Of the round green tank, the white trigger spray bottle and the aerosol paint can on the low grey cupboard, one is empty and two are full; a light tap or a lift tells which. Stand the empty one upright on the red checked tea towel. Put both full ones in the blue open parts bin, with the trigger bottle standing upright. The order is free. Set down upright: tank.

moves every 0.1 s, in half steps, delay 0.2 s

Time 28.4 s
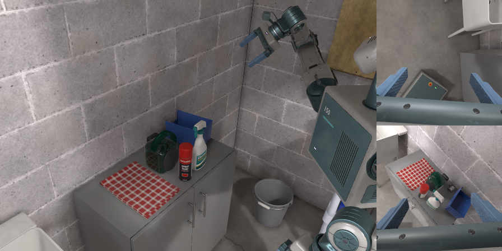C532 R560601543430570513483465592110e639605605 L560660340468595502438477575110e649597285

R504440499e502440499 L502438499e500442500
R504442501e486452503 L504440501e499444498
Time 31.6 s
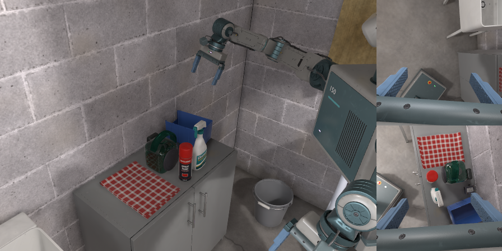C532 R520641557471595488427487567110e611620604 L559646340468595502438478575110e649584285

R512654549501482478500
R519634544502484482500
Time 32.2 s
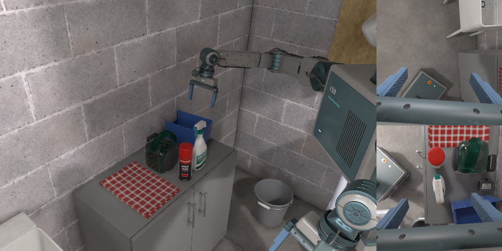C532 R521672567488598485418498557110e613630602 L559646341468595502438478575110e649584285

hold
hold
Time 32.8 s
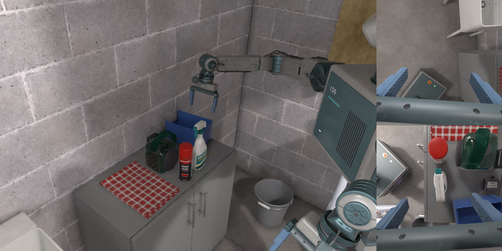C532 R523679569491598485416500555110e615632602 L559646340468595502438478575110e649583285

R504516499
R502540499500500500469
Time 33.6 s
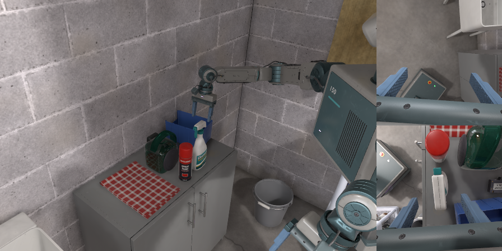C532 R522697569491598485416501555058e616648596 L559646341468595502438478575110e649583285

R501542496
hold
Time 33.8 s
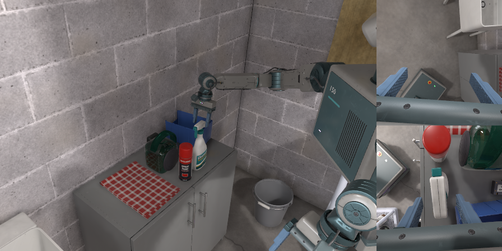C532 R522703569490598485416500555058e616654594 L559646341468595502438478575110e649583285

hold
R502500499500500500460
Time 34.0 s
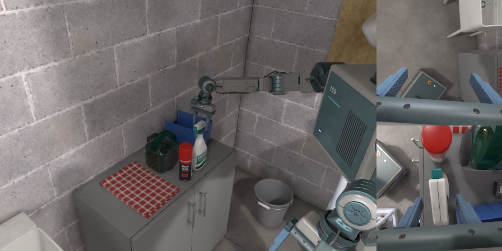C532 R522706568490598485416500555058e617656593 L559646340468595502438478575110e649583285

R503498501500500500460
R503498501500500500460
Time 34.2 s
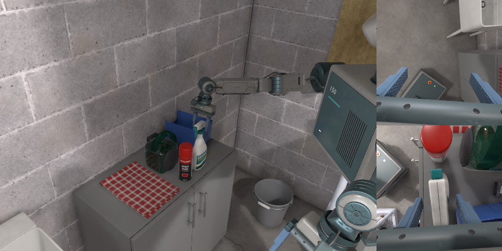C532 R522706568490598485416500555058e617656592 L559646340468595502438478575110e649584285

R503496501500500500460
R502496499500500500465
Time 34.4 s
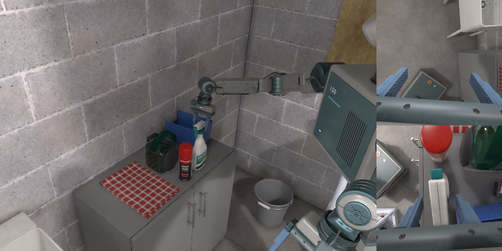C532 R522706568490598485416500555046e617656592 L559646340468595502438478575110e649584285

hold
hold
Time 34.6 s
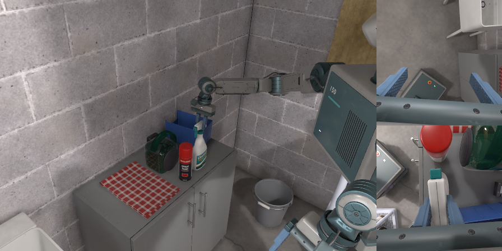C532 R522706568490598485416500555024e617656592 L559646340468595502438478575110e649584285

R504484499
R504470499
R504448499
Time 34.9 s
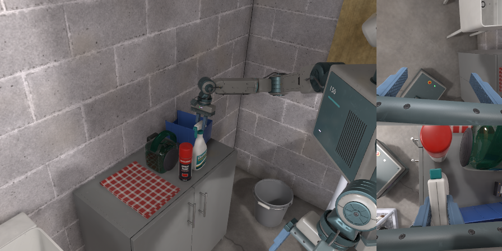C532 R522706569490598485416500555024e616656592 L559646341468595502438478575110e649583285

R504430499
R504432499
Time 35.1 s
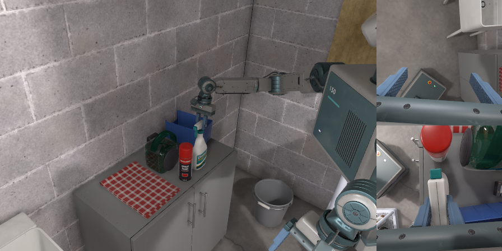C532 R522704568491598485416500555025e616654594 L559646341468595502438478575110e649583285

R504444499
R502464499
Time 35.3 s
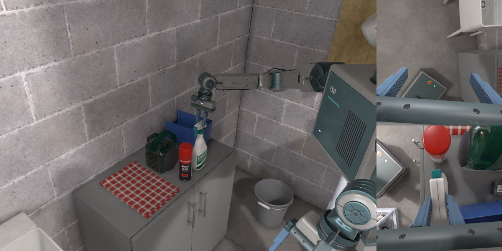C532 R522698568490598486416500555025e616650596 L560646340468595502438478575110e649584285

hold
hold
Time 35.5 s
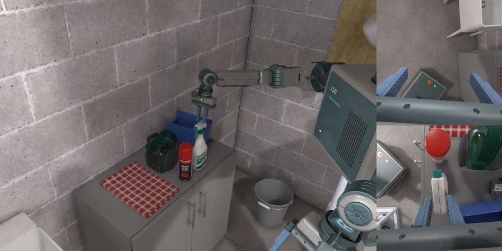C532 R522694568490598486416500555025e616647597 L560646340468595502438478575110e649584285

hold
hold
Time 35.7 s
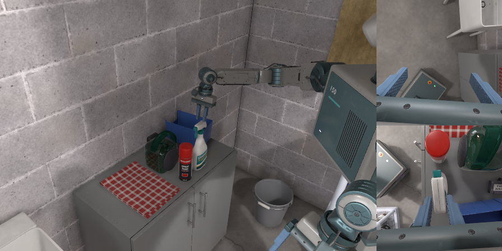C532 R522694568490598485416500555025e615647597 L559646340468595502438478575110e649584285

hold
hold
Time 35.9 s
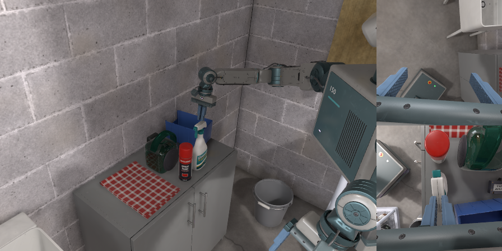C532 R522694568490598485416500555000e615646597 L559646341468595502438478575110e649584285

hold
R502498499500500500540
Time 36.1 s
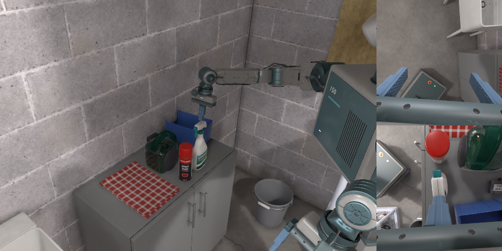C532 R522694568490598485416500555000e615646597 L560646340468595502438478575110e649584285

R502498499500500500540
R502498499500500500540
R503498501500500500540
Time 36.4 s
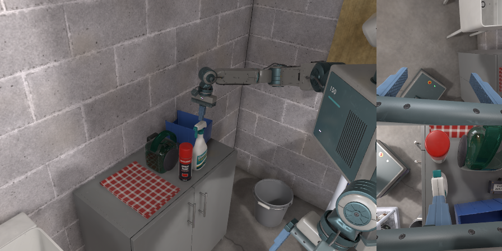C532 R522694568490598485416500555000e615647597 L559646340468595502438478575110e649584285

R504496501500500500540
R504496499500500500540
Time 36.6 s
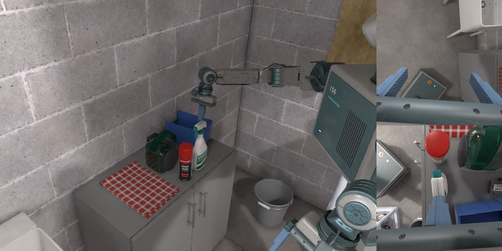C532 R522694568491598485416500555019e615647597 L559646340468595502438478575110e649583285

R504496499500500500536
R502498499
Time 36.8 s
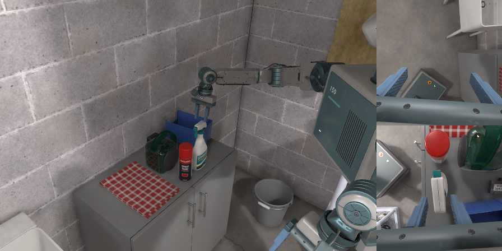C532 R522694568491598485416500555059e615647597 L559646340468595502438478575110e649583285

hold
R503508501
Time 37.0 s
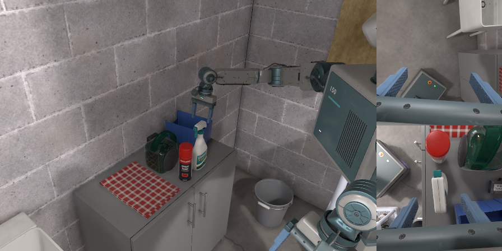C532 R522694568491598485416500555076e615647597 L559646340468595502438478575110e649583285

R504520501500498500497
R506540500
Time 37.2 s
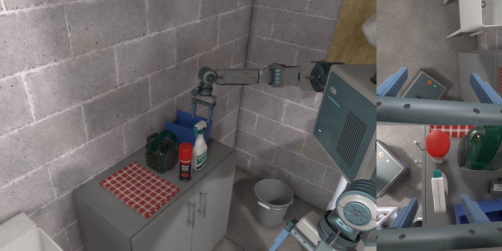C532 R522694568491598485416500555076e615647597 L559646340468595502438478575110e649583285

R504554499
R504558499500500500484
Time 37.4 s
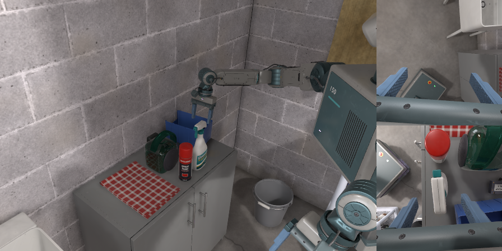C532 R522697568491598485416500554075e616649596 L559646340468595502438478575110e649583285

R501552497500500500500
R501536497
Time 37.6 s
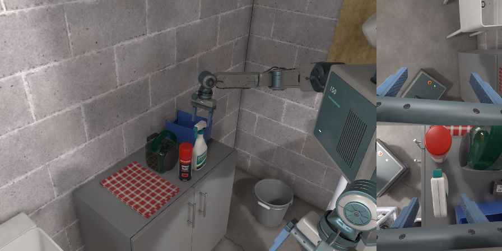C532 R522701568491598485416500554059e616652594 L560646340468595502438478575110e649584285

R501520497
hold
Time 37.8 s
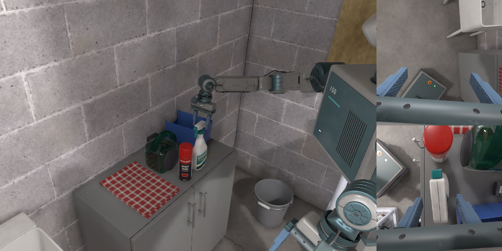C532 R522705568491598485416500554059e616656593 L559646340468595502438478575110e649583285

R502500499500500500460
R503498501500500500460
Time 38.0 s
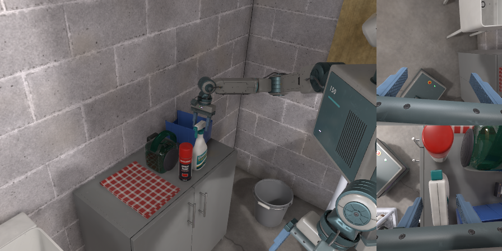C532 R522706568491598485416500554059e616657592 L559646340468595502438478575110e649583285

R503498501500500500463
hold
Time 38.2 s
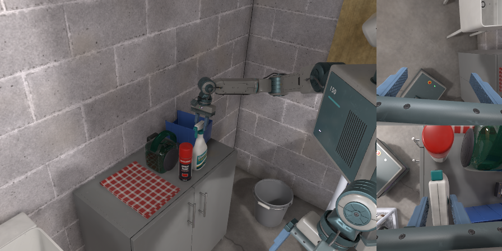C532 R522706568491598485416500554024e616657592 L559646340468595502438478575110e649583285

hold
R504490501
R504478501
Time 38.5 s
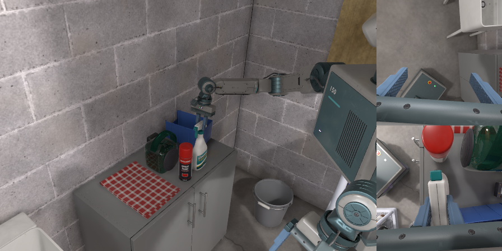C532 R522706568491598485416500554024e616657592 L559646340468595502438478575110e649583285

R503458501
R502436499
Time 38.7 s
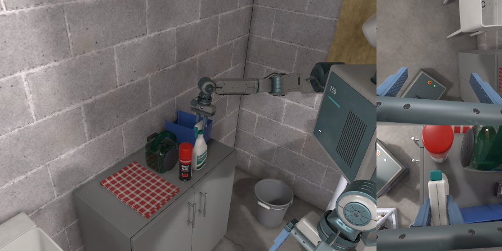C532 R522706568491599485416501554024e616656592 L559646341468595502438478575110e649584285

R503428497
R505426496
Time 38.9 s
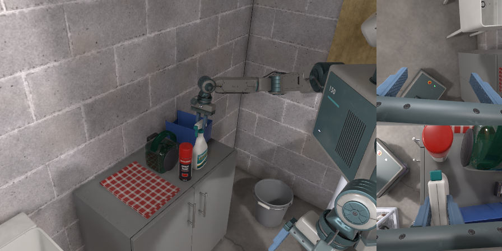C532 R522703568492598485416501554024e616654594 L559646341468595502438478575110e649583285

R505444496
R504462499
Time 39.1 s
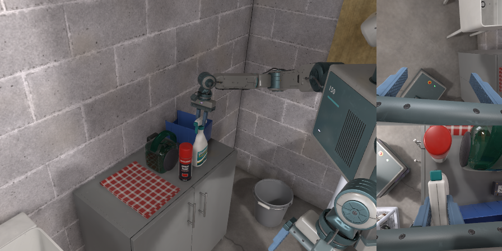C532 R522698568491598485416501554024e616650596 L559646341468595502438478575110e649584285

R502480499
hold
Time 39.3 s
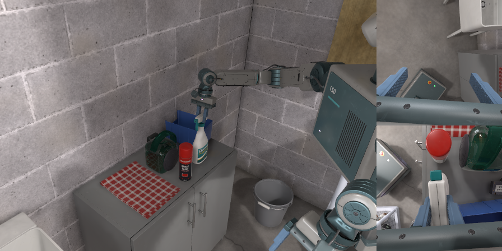C532 R522694568491599485416501554024e615647597 L559646341468595502438478575110e649584285

hold
hold
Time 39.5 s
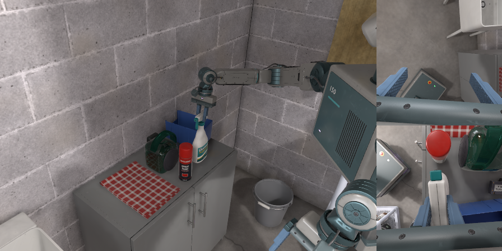C532 R522694568491599485416501554024e615647597 L559646341468595502438478575110e649584284

hold
hold
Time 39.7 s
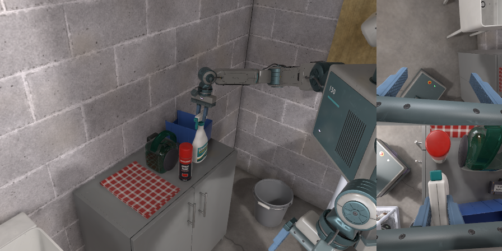C532 R522694568491598485416501554024e615647597 L559646341468595502438478575110e649584285

R506490498
R508488497
R508488497
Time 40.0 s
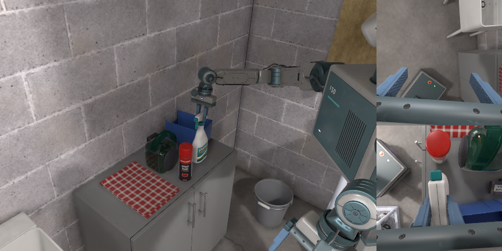C532 R522694568491598485416501554024e615647597 L559646341468595502438478575110e649584284

R508488497
hold
